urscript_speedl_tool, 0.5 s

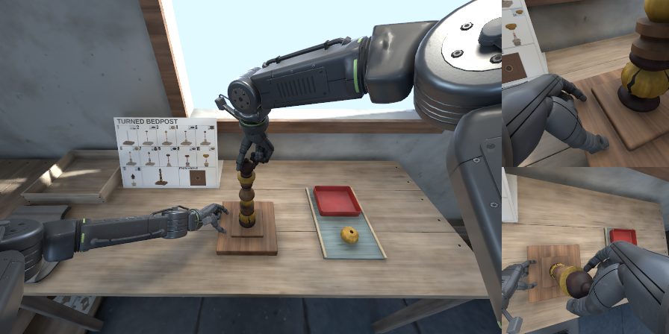R -9 345 385, -34 87 -35, 61 49 63, 32, tips 12 9 104, 13 69 105, 6 37 62, -9 34 55, -18 32 50. L -92 609 385, 58 82 -2, -4 0 -100, 43, tips 15 -1 105, 14 -77 106, 5 -36 61, -8 -34 55, -18 -33 49. Base. Head 0 42. Camera 1433, 0 67 74, 100 0 0

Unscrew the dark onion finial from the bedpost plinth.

speedl(in_tool([-0.007, -0.003, 0.000, 0.00, 0.86, 1.51]), a=5) # right
rq_move(155) # right
set_thumb([0.000, 0.000, 0.000]) # right
set_index([0.000, 0.000, 0.000]) # right
set_middle([0.000, 0.000, 0.000]) # right
set_ring([0.000, 0.000, 0.000]) # right
set_little([0.000, 0.000, 0.000]) # right
speedl(in_tool([0.000, 0.000, 0.000, 0.00, 0.00, 0.00]), a=5) # left
rq_move(116) # left
set_thumb([0.000, 0.000, 0.000]) # left
set_index([0.000, 0.000, 0.000]) # left
set_middle([0.000, 0.000, 0.000]) # left
set_ring([0.000, 0.000, 0.000]) # left
set_little([0.000, 0.000, 0.000]) # left
set_base([0.000, 0.000, 0.000])
set_head([0.00, 0.00])
